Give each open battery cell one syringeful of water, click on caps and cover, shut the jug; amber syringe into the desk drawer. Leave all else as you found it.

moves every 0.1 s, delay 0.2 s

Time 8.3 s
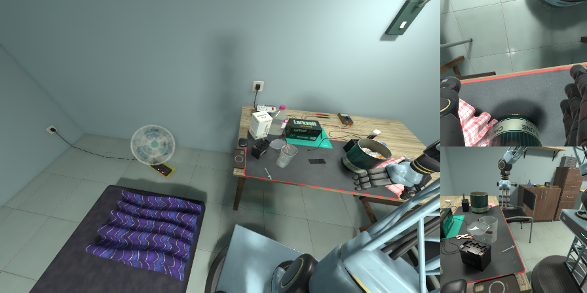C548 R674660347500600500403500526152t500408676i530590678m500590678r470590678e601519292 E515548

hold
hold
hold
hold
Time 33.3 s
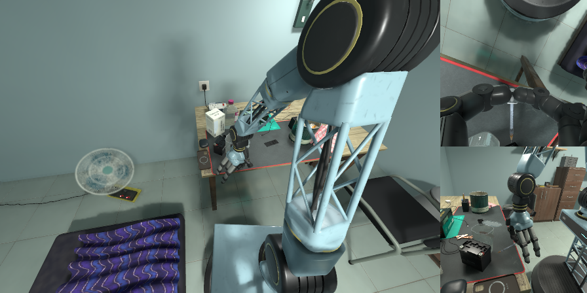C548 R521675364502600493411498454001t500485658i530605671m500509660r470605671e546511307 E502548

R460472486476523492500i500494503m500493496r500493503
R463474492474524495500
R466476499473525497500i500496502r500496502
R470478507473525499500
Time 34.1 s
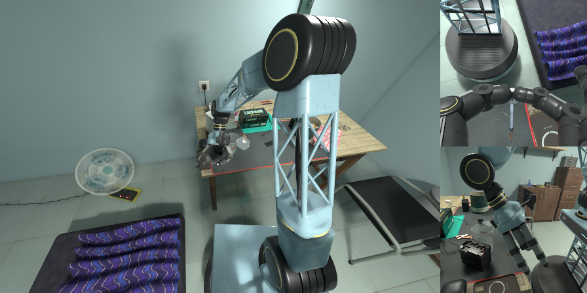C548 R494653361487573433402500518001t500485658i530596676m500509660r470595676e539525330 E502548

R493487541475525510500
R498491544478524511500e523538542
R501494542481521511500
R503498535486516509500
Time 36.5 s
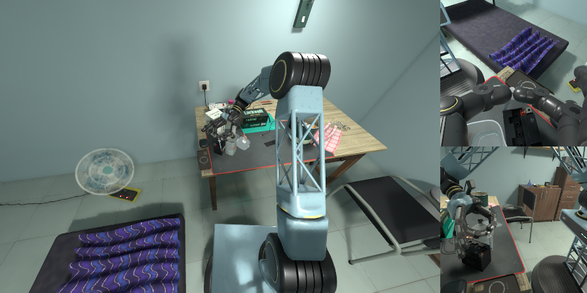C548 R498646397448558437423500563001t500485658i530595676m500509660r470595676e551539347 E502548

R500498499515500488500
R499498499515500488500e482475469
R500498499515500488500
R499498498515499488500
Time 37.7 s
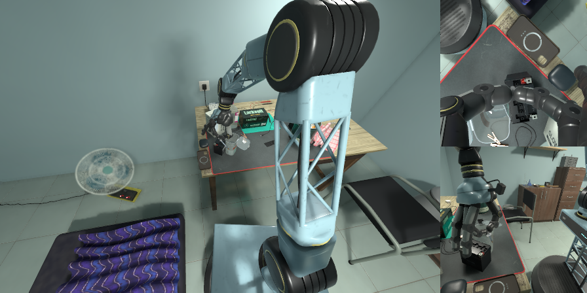C548 R498646397489599487423500564000t500486657i530595676m500510661r470595676e534515313 E502548

R500499500509499493500
hold
hold
hold
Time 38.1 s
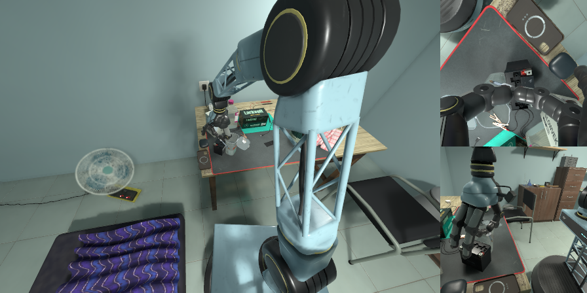C548 R499645398499600500422500563000t500486657i530595676m500510661r470595676e532513306 E502548

hold
R494501490500496499500
R489501480500491499500
R485500474500483500500
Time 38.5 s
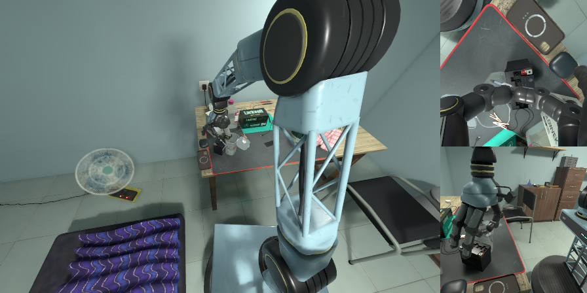C548 R498646396500600500421500562000t500486657i530595676m500510661r470595676e532512306 E502548

R487499475500476500500
R487500477500471500500
R487500478500468500500
R489500482499466500500
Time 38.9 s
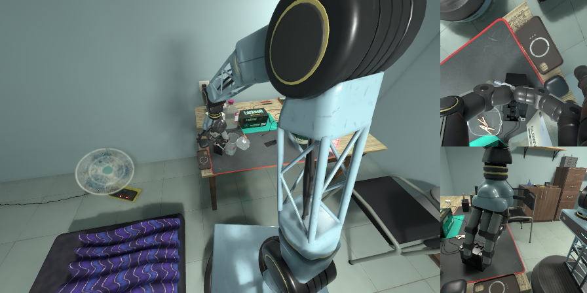C548 R492646386500600500406500535000t500486657i530595676m500510661r470595676e533510300 E502548

R492500487499466500500
R495500493500466500500
R497500497500466500500
R499500498499467500500i500499500m500492495
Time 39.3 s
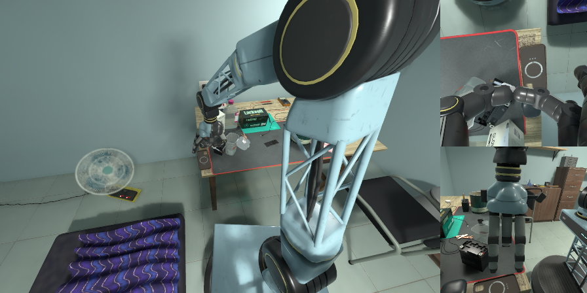C548 R489646381500600500401500487000t500486657i530595676m500510661r470595676e535509298 E502548

R500500500499470500500
R502500504500480500500
R504500509500490500500
R506500512500497500500
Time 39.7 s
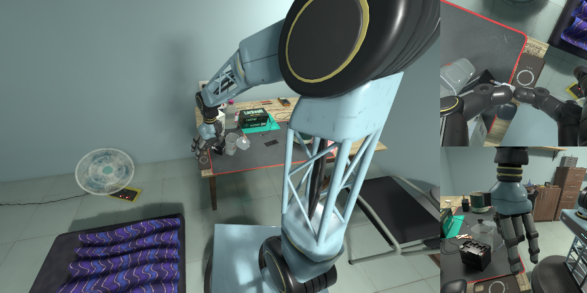C548 R488646381500600500414500449000t500486657i530594676m500510661r470595676e537509300 E502548

R507500513
R506500512500500500500
R506500512m500491495
R507499512
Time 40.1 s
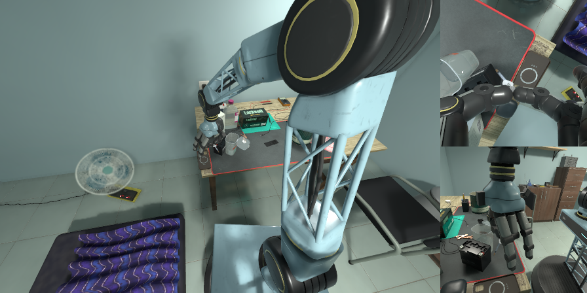C548 R491646386500600500416500446000t500486657i530594676m500509660r470595676e537510303 E502548

R507499512
R506500512
R506501512
R506500512t500505497
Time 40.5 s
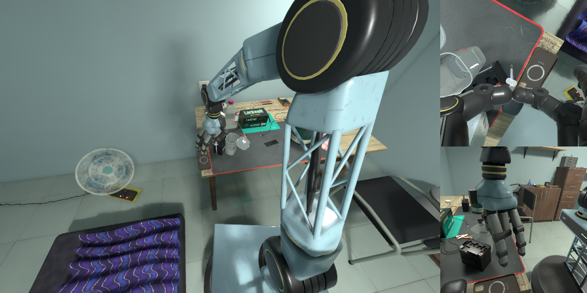C548 R493646391500600500416500446000t500486658i530594676m500508660r470595676e538512306 E502548

R506500511i500501500m500494497
R506500511
R505500510e498502504
R503499507i500499500
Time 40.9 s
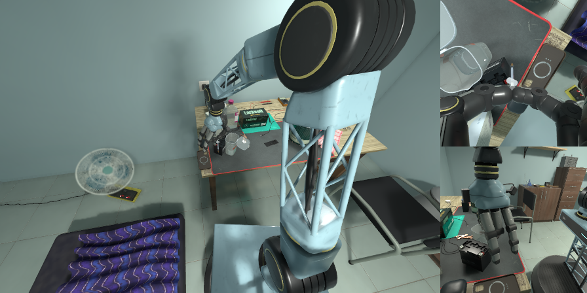C548 R496646395500600500416500446000t500487657i530595676m500507659r470595676e538513309 E502548

R501500502
hold
hold
hold
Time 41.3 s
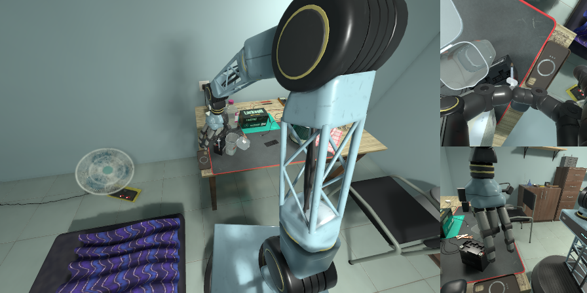C548 R497646397500600500416500446000t500487657i530594676m500506659r470595676e537513309 E502548

R494502493501500501500
R488505486501500502500
R486507483501499503500
R489510486
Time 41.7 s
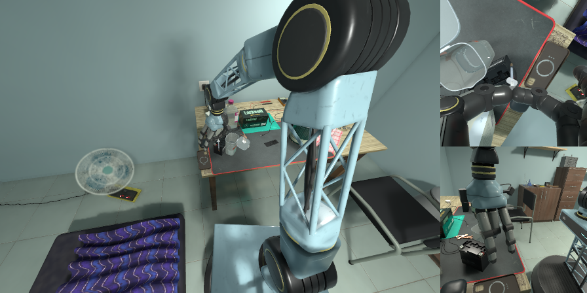C548 R494647395499600500416499446000t500487657i530594676m500506659r470595676e537513308 E502548

R494514492
R497517497500500501500
R500515500
R501510500
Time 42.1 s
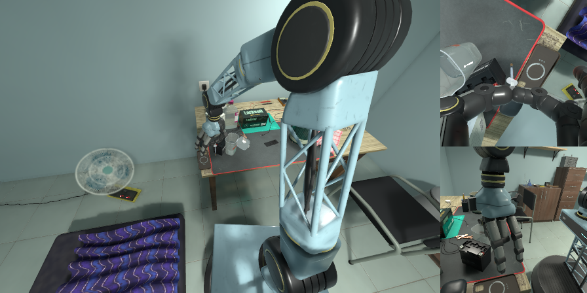C548 R491652391497600501416498446000t500487657i530594676m500506659r470595676e537513308 E502548

R499507500
R500506500
R500505500
R500504500
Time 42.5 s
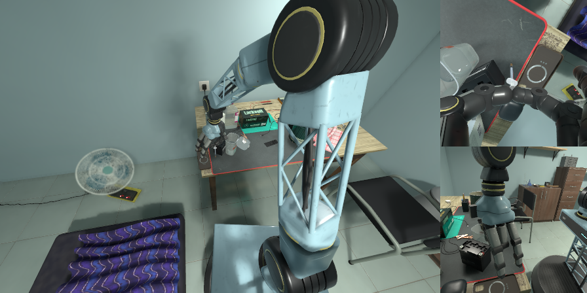C548 R491656391497600501416498446000t500487657i530594676m500506659r470595676e536514311 E502548

R500503500
hold
hold
R500499500t500504498m500495497
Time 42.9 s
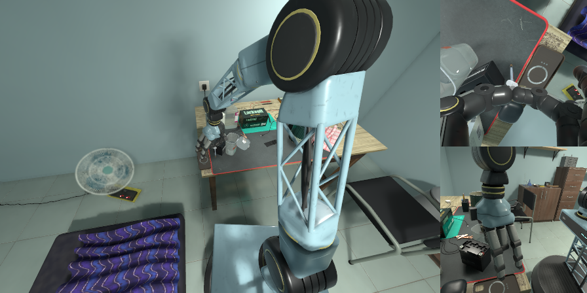C548 R491657391496600501416498446000t500487657i530594676m500507659r470595676e536514311 E502548

R500497500t500503499m500495498
R500495500
R500496500
Rt500504498
hold
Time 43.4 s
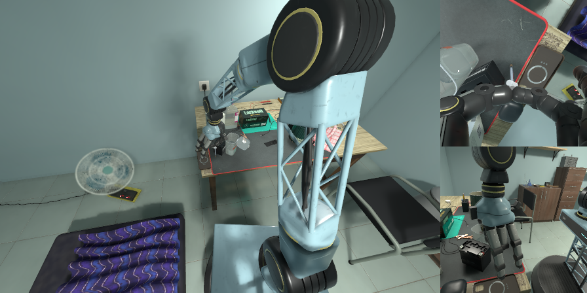C548 R491656391496600501416498446000t500487658i530594676m500506659r470595676e536514310 E502548

hold
R500487500
R500473500
R500458500m500494497
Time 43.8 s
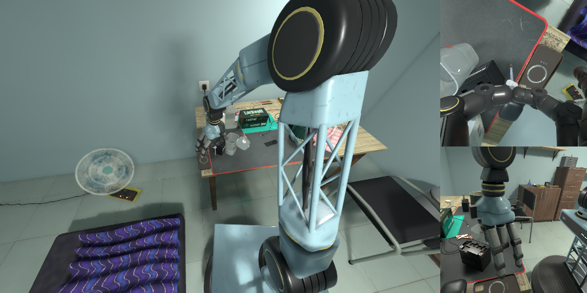C548 R491655391497600501416498446000t500487658i530594676m500506660r470595676e536513310 E502548

R500451500
R501446500500501500500t500505498m500493496
R502446500500504500500
R504461502499515500500
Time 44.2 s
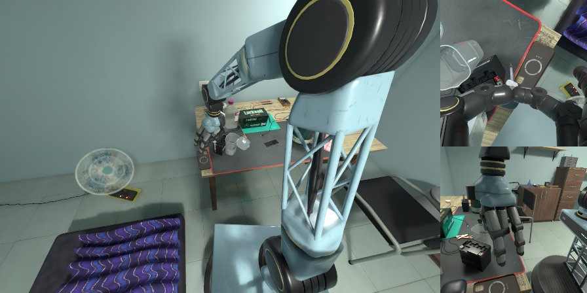C548 R491638391496600501416498446000t500487658i530594676m500506660r470595676e540509300 E502548

R505478503499527500500
R507491504499535500500
R507494503500537500500
R508496504500536500500
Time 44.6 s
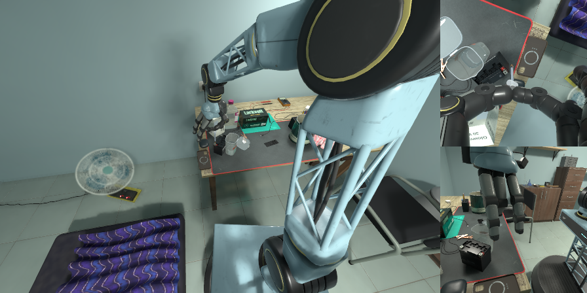C548 R493624392496600502405497469000t500487658i530594676m500507660r470595676e540507294 E502548

R508497504500536500500
R508497504500536500500
R508497504500536500500
R508497504500536500500
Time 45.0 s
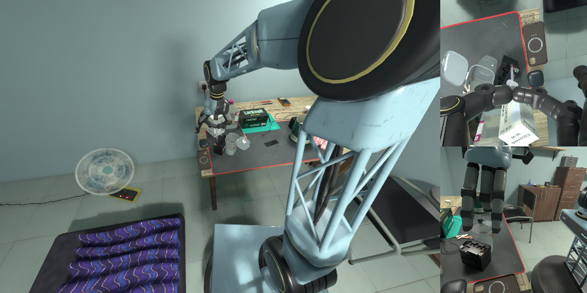C548 R496622393498600503402497520000t500487658i530594676m500507660r470595676e540507293 E502548

R509498504500536500500
R508498504500536500500
R509498504500536500500
R508498504501536500500
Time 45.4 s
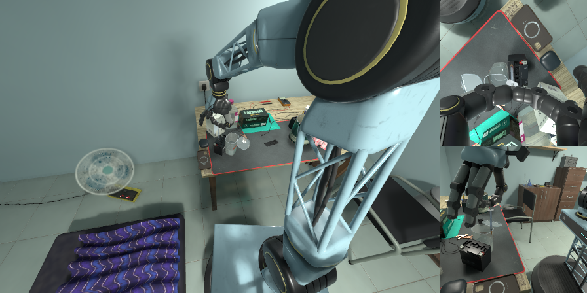C548 R499621395500600504425497566000t500487658i530594676m500507660r470595676e539507293 E502548

R508499504501536500500
R508499504500536500500
R508499505500536500500
R509499505500536500500
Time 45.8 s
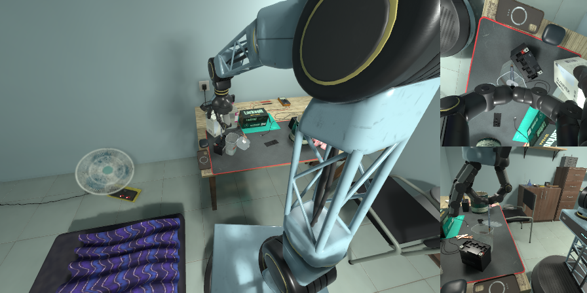C548 R503621397502600504467497594000t500487658i530594676m500507660r470595676e538507293 E502548

R509499504500536500500
R509500504500536500500
R508500504501536499500
R509500504501536499500
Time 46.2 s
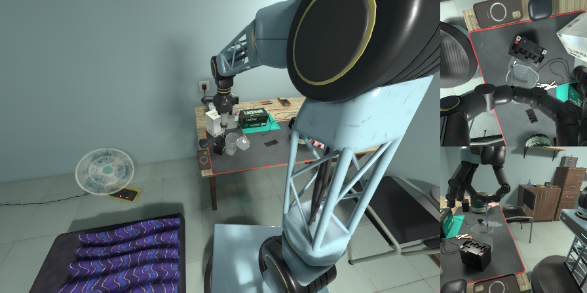C548 R506621398504600502518497598000t500487658i530594676m500507660r470595676e536508295 E502548

R508499505500536500500
R509499505500536500500e504502507
R509500505500536500500e505502507
R510501504501536500500
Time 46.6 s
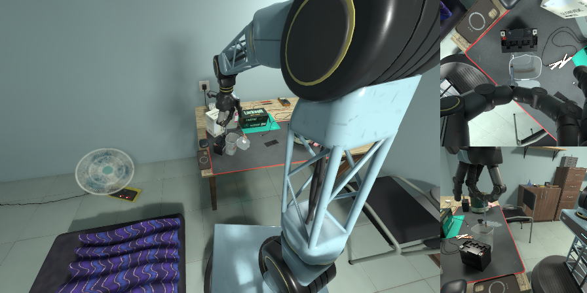C548 R510620400505600500564496577000t500487658i530594676m500507660r470595676e535508296 E502548

R508501504500536500500
R508500504500536500500
R508500505500536500500
R508501504500536500500
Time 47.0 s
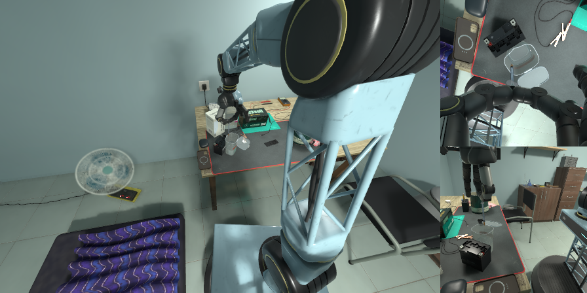C548 R513620402505600498594496535000t500487658i530594676m500507660r470595676e535509299 E502548

R508502504500536499500e503502506
R508505504500534499500
R507510505500531497500
R497528505499522491500e485510521
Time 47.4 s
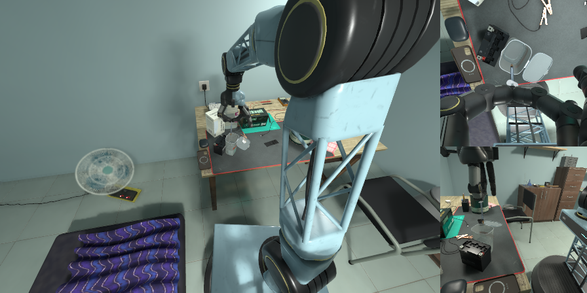C548 R516621403504600496599495484000t500487658i530594676m500507660r470595676e536510301 E502548

R487544505497514484500e477519535
R485550505494506479500e473527546
R488545506491503478500e472533550
R491536507492501480500e474533545
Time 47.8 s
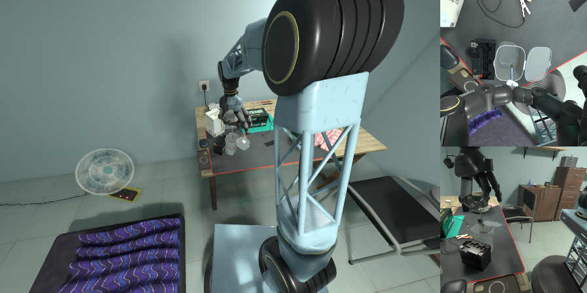C548 R515634405517598490588480457000t500487658i530594676m500507660r470595676e528517313 E502548

R494529505493500484500e479530536
R496522502496499491500e487520523
R499517501
R500511500500500499500
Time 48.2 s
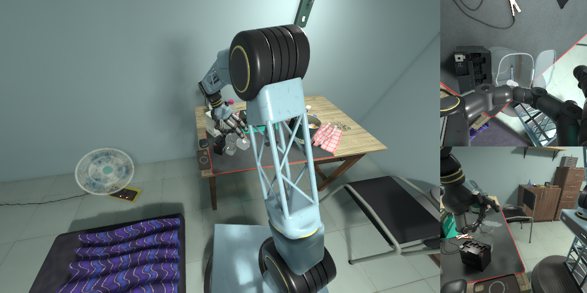C548 R512647407541589479579454460000t500488658i530594676m500506660r470595676e520528329 E502548

hold
hold
hold
hold
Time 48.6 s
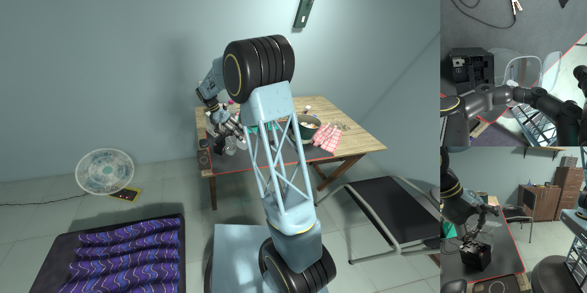C548 R512651407543588479578452460000t500488658i530594676m500506660r470595676e519530330 E502548

hold
R499500501
R497500502
R496500502
R496500502
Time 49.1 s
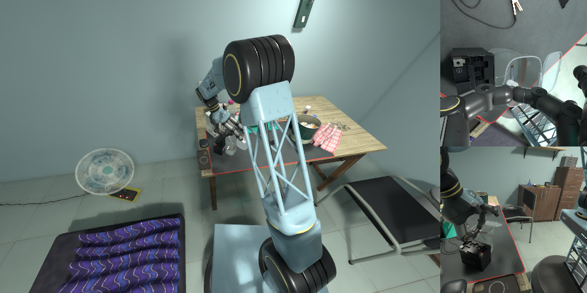C548 R512651408542588479579453460000t500488658i530594676m500507660r470595676e518530330 E502548

R497500502500500501500
R497500502
R500500500500500500500
hold
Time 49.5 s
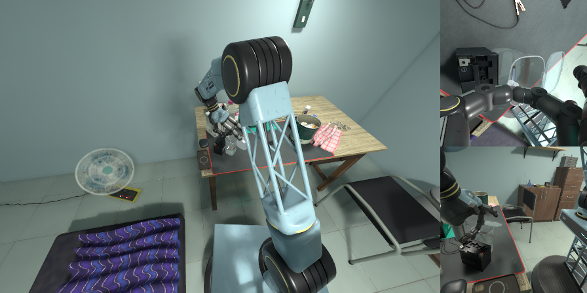C548 R510651409542588479579453460000t500488658i530594676m500507660r470595676e518531331 E502548

hold
hold
hold
hold
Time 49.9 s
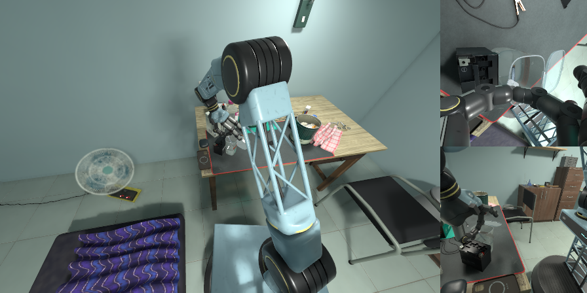C548 R510652408542588479579453460000t500488658i530594676m500507660r470595676e518531331 E502548

R499497501
R498495501
R497494502500500501500
R497494502e506500502
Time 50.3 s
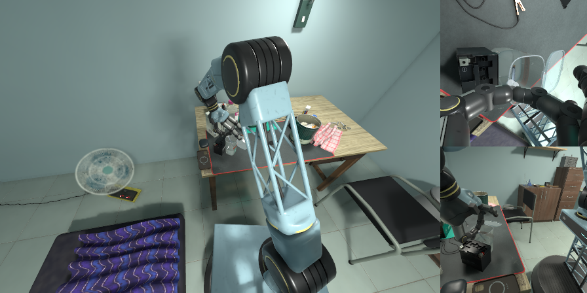C548 R510651409542588479579453460000t500488658i530594676m500507660r470595676e518530330 E502548

R497494502e506500503
R496494501
R496494501
R496495502
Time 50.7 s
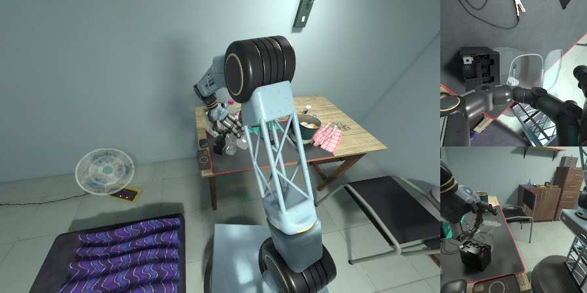C548 R509648409542588479579453460000t500488658i530594676m500506660r470595676e519530331 E502548

R497495503
R496494502t500505497
R497494501t500504497
R497494501m500494497
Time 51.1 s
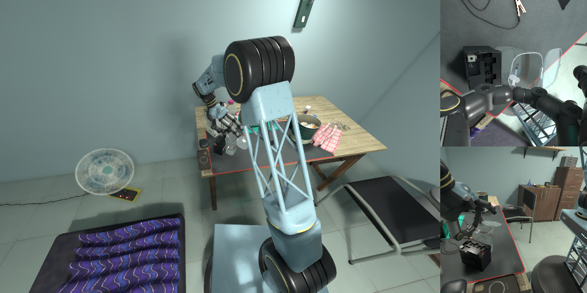C548 R507646410542588479579453460000t500488658i530594676m500506660r470595676e519530331 E502548

R497495502t500502498i500502499m500496498r500502499
R496494502i500507497m500497499r500506497
R496494502i500509496r500509496
R496494502i500508496m500496498r500508496
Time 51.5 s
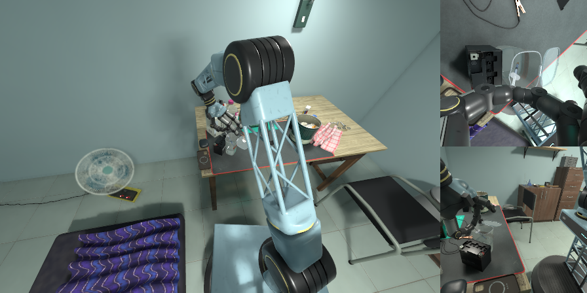C548 R506644411542588479579453460000t500487658i530597675m500506660r470597675e519530331 E502548

R497495502i500505497m500497499r500505497
R497495502i500504498r500503498
R496494502r500503498
R496494502
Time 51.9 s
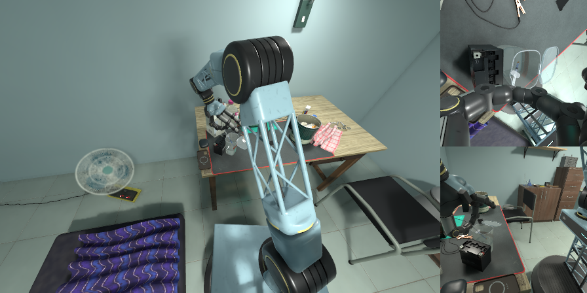C548 R505641411542588479579453460000t500487658i530605671m500506660r470605671e518530330 E502548

R496494502
R497495502
R498497501
R500498500
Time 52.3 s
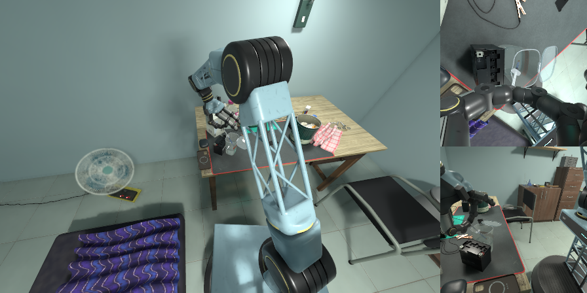C548 R503639412542588479579453460000t500487658i530607670m500506660r470607670e518530330 E502548

R505495497501500502500
R510489494502500504500
R514476491504500507500
R514465490505500511500
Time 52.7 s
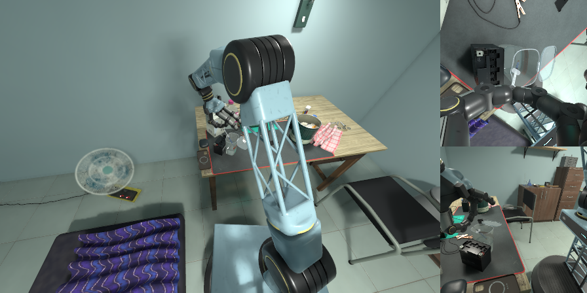C548 R505637411539590480580456460000t500487658i530607670m500507660r470607670e520528328 E502548

R516457489506500514500m500496498
R518456489506498515500t500503499i500499500r500499501
R519458491506493516500t500504498i500497502m500495497r500497502
R519461494504487517500i500494503m500494497r500494504
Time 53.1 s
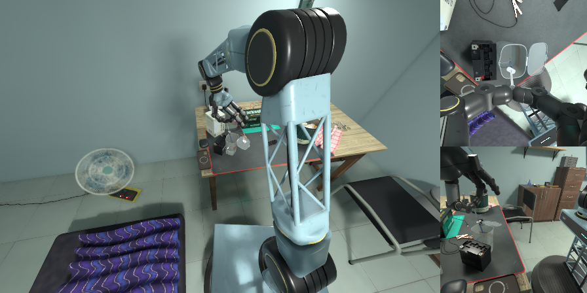C548 R510622407524596488587474458000t500487658i530606670m500507660r470607670e531516313 E502548

R515467501503483515500i500493504m500493496r500493504
R507476509501481512500t500505498i500493503
R492488521500479507500t500505497i500495503m500493496r500496502
R483498530500478503500i500496502r500497501
